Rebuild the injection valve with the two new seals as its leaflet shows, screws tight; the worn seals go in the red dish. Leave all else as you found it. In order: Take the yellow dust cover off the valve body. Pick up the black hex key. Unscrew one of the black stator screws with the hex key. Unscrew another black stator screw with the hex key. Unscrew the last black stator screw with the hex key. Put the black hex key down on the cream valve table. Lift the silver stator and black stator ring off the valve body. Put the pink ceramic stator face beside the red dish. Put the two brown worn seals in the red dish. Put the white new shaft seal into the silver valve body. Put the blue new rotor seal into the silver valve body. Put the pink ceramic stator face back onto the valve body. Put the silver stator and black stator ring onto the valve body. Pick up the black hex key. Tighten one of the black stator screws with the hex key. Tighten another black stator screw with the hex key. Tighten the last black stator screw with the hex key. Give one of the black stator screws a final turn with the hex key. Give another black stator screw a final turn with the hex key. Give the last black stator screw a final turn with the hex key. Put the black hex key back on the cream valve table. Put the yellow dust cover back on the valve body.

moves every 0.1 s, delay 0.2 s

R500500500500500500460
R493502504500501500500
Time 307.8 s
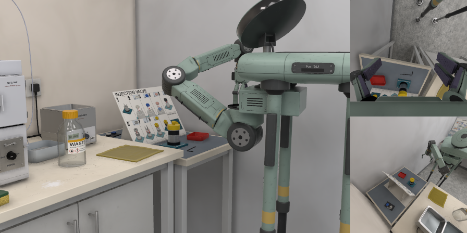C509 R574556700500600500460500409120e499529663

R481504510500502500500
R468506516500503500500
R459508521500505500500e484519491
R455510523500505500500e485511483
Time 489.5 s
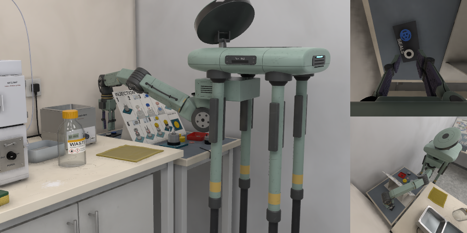C509 R409601797500600500581500441040e460532723

Re510491508
hold
hold
hold
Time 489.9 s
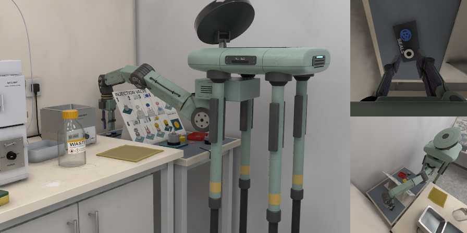C509 R409600797500600500581500441040e463529726

hold
hold
hold
hold
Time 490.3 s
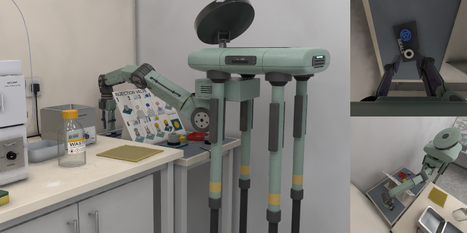C509 R409600797500600500581500442040e464528726

hold
hold
hold
R500510500
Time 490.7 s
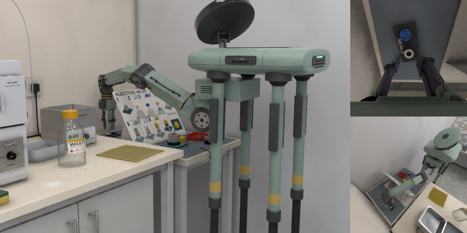C509 R409600797500600500581500442040e464528726

R500520500e493509496
R500519500e492509495
R500509500e495505496
R501503500e497503496
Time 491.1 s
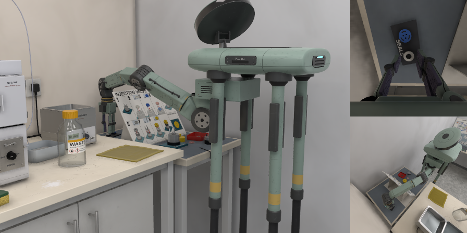C509 R409606797500600500581500442040e462530726

R500502500e497504497
hold
hold
hold
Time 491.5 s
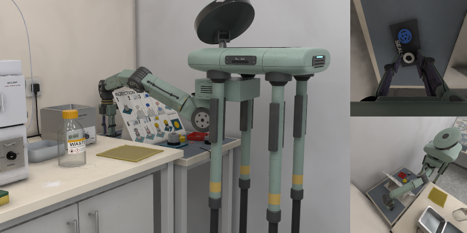C509 R409608797500600500581500442040e461532724

R500500500501501500482
R500500500
R500500500500500500500
hold
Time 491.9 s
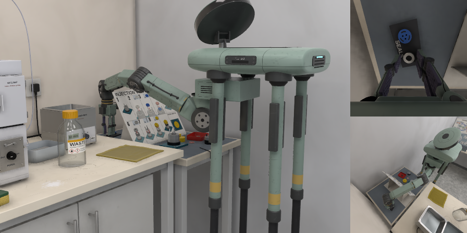C509 R409608797500600501581500441036e460532724

hold
R500500500
R500500500500500500493
R500500500500500500504
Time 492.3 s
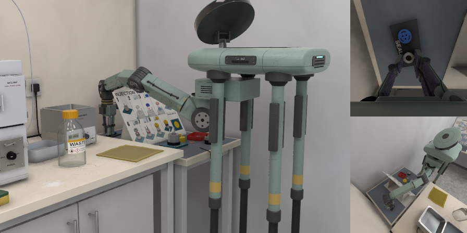C509 R409607797500600500581500441026e460532724

hold
hold
hold
hold
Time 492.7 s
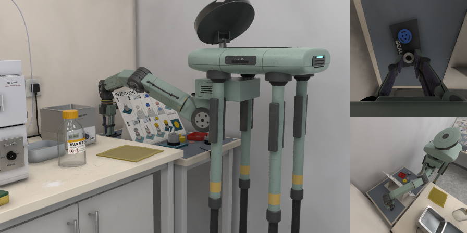C509 R409607797500600500581500441026e460532724

hold
hold
hold
hold
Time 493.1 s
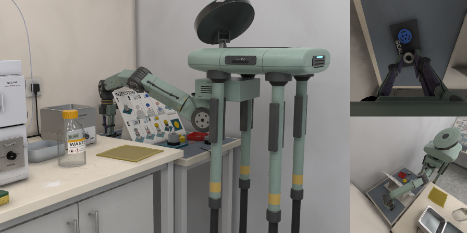C509 R409607797500600500581500441026e460532724

hold
hold
hold
hold
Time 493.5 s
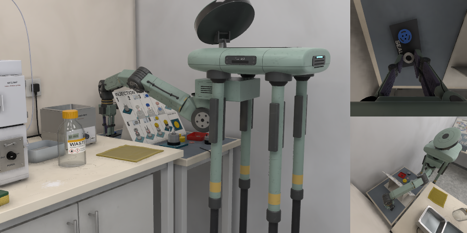C509 R409607797500600500581500441026e460532724

hold
hold
hold
hold
